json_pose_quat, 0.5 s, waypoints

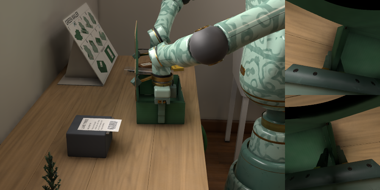R 432 -124 824, 0 0 -100, 1 -100 0, 27. L 429 117 823, -1 0 -100, 0 -100 0, 9. Base. Camera 483 1293 1391, 1 -92 -38, -100 -1 0
{"right": {"position": [0.432, -0.124, 0.824], "rotation": [0.001, -1.000, -0.004, 0.002], "gripper": 0.027}, "left": {"position": [0.429, 0.117, 0.823], "rotation": [0.002, -1.000, 0.001, 0.003], "gripper": 0.009}, "base": [0.000, 0.000, 0.000]}

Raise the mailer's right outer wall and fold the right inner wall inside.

{"right": {"position": [0.432, -0.133, 0.833], "rotation": [0.001, -1.000, -0.006, 0.002], "gripper": 0.008}, "left": {"rotation": [-0.003, -1.000, 0.002, 0.001], "gripper": 0.005}}
